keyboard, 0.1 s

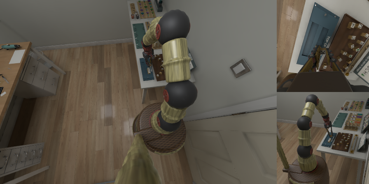R 117 782 624, 19 98 3, 82 -18 54, 21. Base. Camera 869, 0 93 37, 100 0 0

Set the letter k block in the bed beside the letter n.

> a5 f2 w1 i1 e7 x10
